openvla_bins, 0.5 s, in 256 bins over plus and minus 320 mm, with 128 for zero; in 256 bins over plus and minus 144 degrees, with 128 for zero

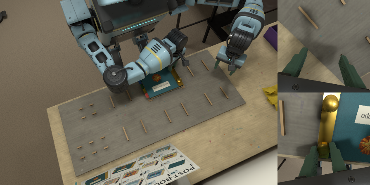R 171 -132 1069, 4 45 89, -72 63 -28, 24. L 403 -110 984, 5 45 89, -85 -44 27, 64. Base. Camera 954, -4 -45 -89

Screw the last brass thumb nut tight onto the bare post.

128 128 128 130 153 177 0 128 128 128 128 128 128 148 128 128 128
